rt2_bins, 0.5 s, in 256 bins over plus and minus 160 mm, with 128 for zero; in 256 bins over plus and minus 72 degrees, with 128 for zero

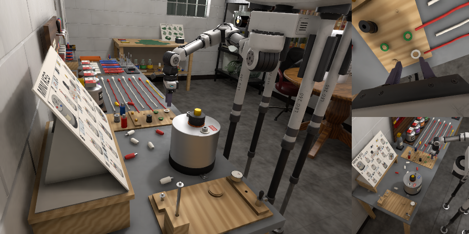R 451 -344 75, 1 0 -100, -43 -90 -1, 46. Base. Camera 1104 533 518, -57 -70 -43, -80 60 7

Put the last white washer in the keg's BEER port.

0 124 118 106 128 128 123 149 128 128 128
